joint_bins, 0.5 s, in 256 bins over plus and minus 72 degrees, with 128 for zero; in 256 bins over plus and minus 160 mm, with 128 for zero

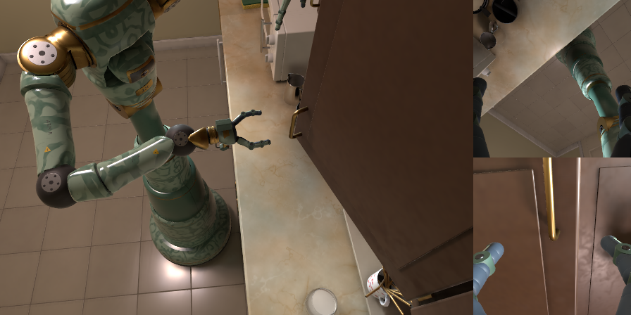R joints 70 41 -77 112 15 -18 -30, 455 34 1457, 60 79 -7, -80 61 0, 66, tips 0 -39 96, 0 38 97. L joints 140 60 -117 97 -65 104 -56, 348 275 1540, 0 0 -100, 0 -100 0, 83, tips 0 50 96, 0 -49 97. Torso joints 762. Camera 701 -312 2064, -34 36 -87, 77 64 -3

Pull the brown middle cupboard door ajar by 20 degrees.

127 133 129 133 128 128 128 196 128 129 129 128 127 128 128 128 128 128 128 128 128 255 128 128 128 128 128 128 128
